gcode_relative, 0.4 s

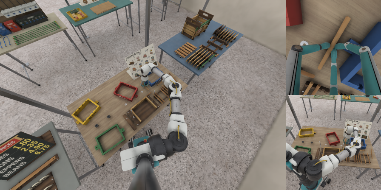R 704 -206 24, -1 0 -100, 42 -91 0, 9, tips 0 -16 200, 8 5 199, -5 5 200. Base. Camera 99 -22 1052, 42 -11 -90, -26 -97 0

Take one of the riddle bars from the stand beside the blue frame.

G91 G1 X-0.7 Y-0.3 Z-1.2 A0.0 B0.0 C0.0 S0.0
